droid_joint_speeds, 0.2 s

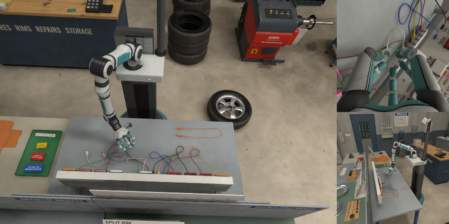R joints 19 58 120 -63 -50 39, 561 8 953, 58 52 -63, 77 -10 63, 35, tips 0 -26 146, 24 -8 147, 15 21 147, -15 21 147, -25 -8 147. Torso joints 895. Base. Camera 1194 247 2393, -55 1 -84, -4 100 4

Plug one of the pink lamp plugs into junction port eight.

[0.41, 0.01, -0.30, -1.39, 0.14, 0.39, 0.78, 0.000, 0.000, 0.000, 0.000, 0.000, 0.000, 0.000, 0.000, 0.000, 0.000, 0.000, 0.000, 0.000, 0.000, 0.000, 0.000, 0.000, 0.000, 0.00]
